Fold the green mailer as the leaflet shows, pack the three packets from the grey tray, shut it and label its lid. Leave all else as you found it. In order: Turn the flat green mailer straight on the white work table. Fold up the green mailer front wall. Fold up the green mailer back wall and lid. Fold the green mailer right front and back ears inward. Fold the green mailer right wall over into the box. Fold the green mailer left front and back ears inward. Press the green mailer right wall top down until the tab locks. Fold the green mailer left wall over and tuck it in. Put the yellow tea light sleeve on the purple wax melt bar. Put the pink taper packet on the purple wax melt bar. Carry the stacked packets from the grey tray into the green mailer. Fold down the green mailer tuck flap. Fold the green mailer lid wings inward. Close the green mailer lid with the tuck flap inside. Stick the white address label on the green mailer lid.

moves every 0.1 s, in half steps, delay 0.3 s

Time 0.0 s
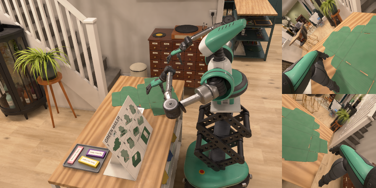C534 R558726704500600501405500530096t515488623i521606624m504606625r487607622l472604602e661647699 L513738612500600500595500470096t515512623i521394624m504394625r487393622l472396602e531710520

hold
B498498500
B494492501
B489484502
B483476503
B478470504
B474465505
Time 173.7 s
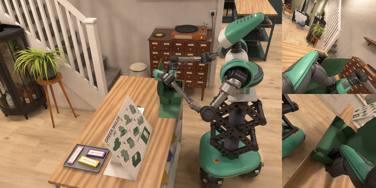C534 R554764675504598518476519405020t515535622i521569624m504571624r487570621l472569610e629729723 L526706631532534588594503465053t515487624i521419625m504419625r488419621l473417609e592742546

hold
Li500501500
Rr501496499
Li500501499
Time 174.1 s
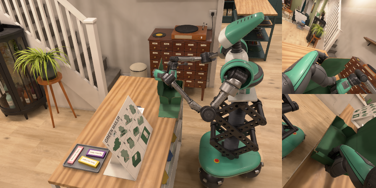C534 R554764675503598518476518405019t515535622i521568624m504570624r488569621l472569610e630729723 L526706632532534588594503465052t515487624i521420626m504419625r488419621l473417609e592742546

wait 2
R499514501502496496500 Li500501500
R496510496503494497500
R495504494504494496500
R496500496506498497500
Li500499500
hold
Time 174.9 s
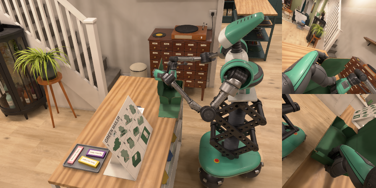C534 R554764675504598518478518404019t516534622i521568624m504569624r488568621l472569610e629729722 L526706632532534588594503465052t515487624i521420625m504419625r488419621l473417609e592743546

hold
hold
hold
R500500494491500503500t501515495i500492498m500497499r500499500
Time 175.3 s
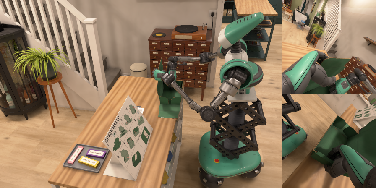C534 R553764675504598520479520404019t516534622i521568624m504569624r488568621l472569610e627729722 L526706632532534588594503465053t515487624i521420625m504419625r488419621l473417609e592742546

R498500489484500504500t500501500i500499500m500499500r500499500
R499502490t500499500i500501500m500501500r500501500l500501500
R499504493497500500500t499499501i500502501m500503501r499501501l500499500
R500506497507500499500t500506499i500500501m500502501
R500506500511500498500t501514496i500495499m500498500
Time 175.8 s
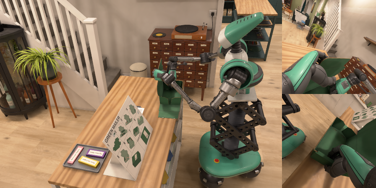C534 R553764673503599514479515403021t516532623i521568624m504569624r488568621l472569610e628729722 L526706632532534588594503465053t515487624i521419625m504419625r488419621l473417609e592742546

R500504503511500498500t502525491i499488497m500494499r500497499
R501506504509500497500t504532486i499483495m500491498r501494498
R501506504507500499500i499483495r501494498
R501504504507500499500t503522490i499482494m500491497r501494498
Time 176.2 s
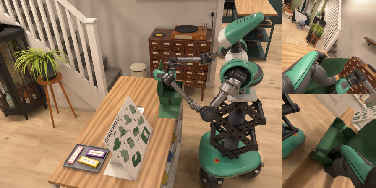C534 R553765673503599517479517404023t516532623i521570625m504571625r487569622l472568610e628729721 L526706632532534588594503465053t515487624i521419625m504419625r488419621l473417609e592742546

R501504504507500499500i499482494m501491497l501498500
R501504504r500495499
Rt503519491i500482494m500491497l500498500
R501504504501500499500 Li500501500
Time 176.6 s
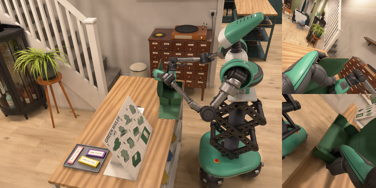C534 R553766674505597522479522405007t516544620i521566624m504567624r488566621l472568610e627729721 L526706632532534588594503465053t515487624i521419625m504419625r488419621l473417609e592742546

hold
Rt503521490i499482494r500496499l500499500
hold
hold
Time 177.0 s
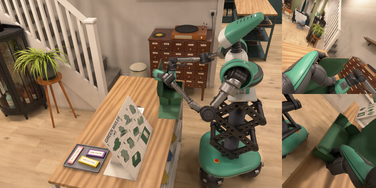C534 R553766674505597524480524405006t516544621i521564624m504565624r488564620l472566610e626729721 L526706632532534588594503465053t515487624i521419625m504419625r488419621l473417609e592742546

Li500502501
hold
hold
Li500501500
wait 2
L483498494498492489500i500500499
L468498486492484477500
L457496480490480471500
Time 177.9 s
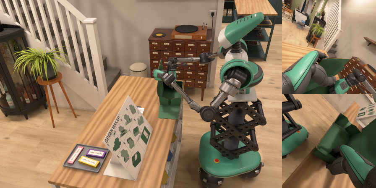C534 R553766674505597524480524405005t516544621i520564624m503564624r487564620l472565610e626728721 L526706632532534588594503465052t515487624i521420626m504419625r488419621l473417609e592742546

L458496476491482473500i500499500
L463498455495486480500
L470500430
L475500411499498496500
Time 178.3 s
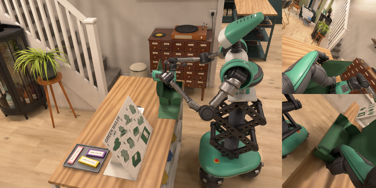C534 R553766674505597524480524405005t516543621i520564624m503564624r487564620l472565610e626728721 L521706629529534590596490473052t515487624i521420625m504419625r488419621l473417609e589739545

L478500409
R505504506 L479498410500500500500
R510504510501496501500i500482493r501496499l500499500 L485500413500500503500t500502500i500498500m500498500r500499500l500498500
R518504516500494500500 L515510434495504513500
